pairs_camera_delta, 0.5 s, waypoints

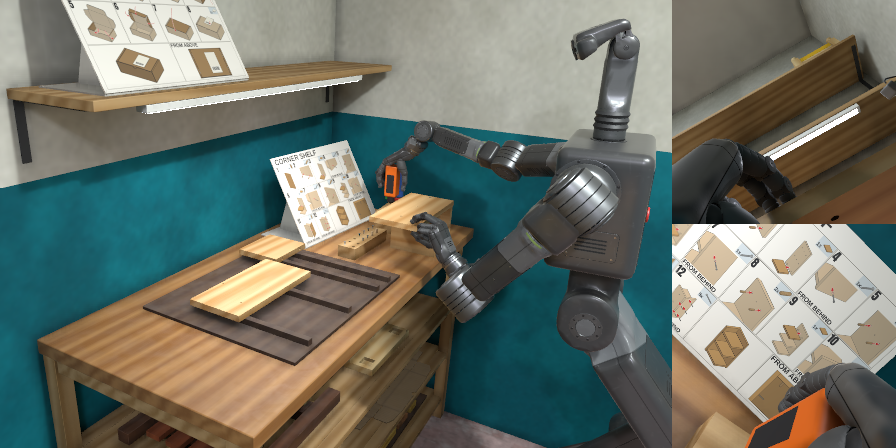R 192 -132 1973, -3 94 34, -90 -18 41, 65, tips 15 8 125, 21 87 126, 4 89 125, -12 92 122, -28 93 108. L 225 9 1630, -75 -26 60, -5 94 35, 21, tips 14 -28 122, 23 -63 124, 5 -65 124, -10 -42 58, -22 -41 54. Base. Camera 689, 3 -94 -34

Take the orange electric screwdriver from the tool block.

R: position x=+0 y=+0 z=+0 rotation rx=-0.6 ry=+0.0 rz=+0.2 grip=-6 thumb thumb_x=+0 thumb_y=+2 thumb_z=-1 index index_x=+1 index_y=-5 index_z=+0 middle middle_x=+0 middle_y=-7 middle_z=+0 ring ring_x=+0 ring_y=-8 ring_z=+0 little little_x=+0 little_y=-9 little_z=+1 | L: position x=+0 y=+0 z=+0 rotation rx=-0.1 ry=+0.0 rz=+0.1 grip=-1 thumb thumb_x=+0 thumb_y=+0 thumb_z=+0 index index_x=+0 index_y=+1 index_z=+0 middle middle_x=+0 middle_y=-1 middle_z=-1 ring ring_x=+0 ring_y=+0 ring_z=+0 little little_x=+0 little_y=+0 little_z=+0 | base forward=+0 left=+0 turn_left=+0.0
